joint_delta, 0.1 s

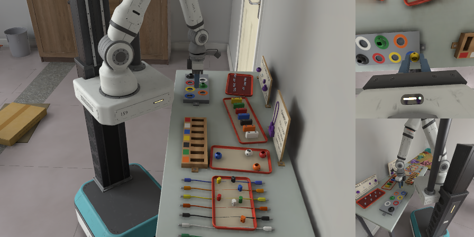R joints -81 26 137 -2 18 29, 117 350 92, 1 0 -100, 81 -59 1, 26. Torso joints 522. Base. Camera 1222 -523 846, -68 47 -56, 57 82 0

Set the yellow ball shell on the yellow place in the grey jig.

R417525477517498577495 B500500500
